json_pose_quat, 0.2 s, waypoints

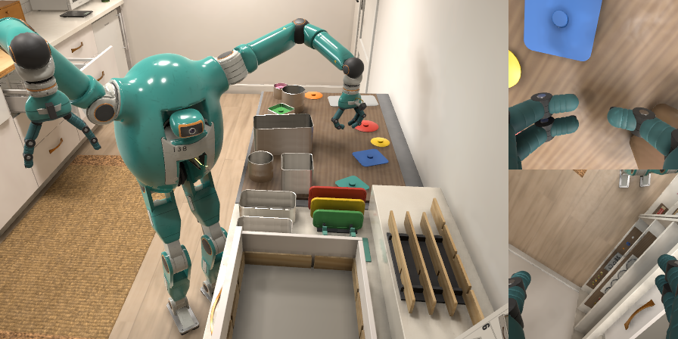R 385 -420 1239, 0 0 -100, 0 100 0, 126, tips 0 -75 146, 12 74 147, -12 74 147. L 330 555 973, 0 0 -100, -16 -99 0, 26, tips 0 22 129, 12 -21 131, -12 -21 131. Base. Camera 1334 -501 1731, -70 45 -55, 55 83 -3
{"right": {"position": [0.385, -0.420, 1.239], "rotation": [0.001, 0.000, 1.000, 0.001], "gripper": 0.126, "thumb": [0.000, -0.075, 0.146], "index": [0.012, 0.074, 0.147], "middle": [-0.012, 0.074, 0.147]}, "left": {"position": [0.330, 0.555, 0.973], "rotation": [0.001, -0.997, 0.078, 0.002], "gripper": 0.026, "thumb": [0.000, 0.022, 0.129], "index": [0.012, -0.021, 0.131], "middle": [-0.012, -0.021, 0.131]}, "base": [0.000, 0.000, 0.000]}

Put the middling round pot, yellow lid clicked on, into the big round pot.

{"left": {"position": [0.343, 0.608, 0.961], "rotation": [0.004, -1.000, 0.023, 0.000]}}
